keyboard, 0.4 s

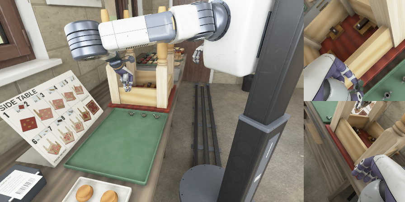R 356 319 1180, 0 99 -14, -93 -5 -37, 60, tips 15 9 124, 21 84 125, 4 85 126, -13 85 122, -28 87 109. L -148 368 833, -3 98 -19, -41 -19 -89, 5, tips 16 -33 123, 16 -61 125, 7 -45 63, -10 -43 56, -22 -41 51. Base. Camera 1284, -2 47 88, 100 3 0

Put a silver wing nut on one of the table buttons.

L> d7 r20 w61 i5 q10 j1 x5
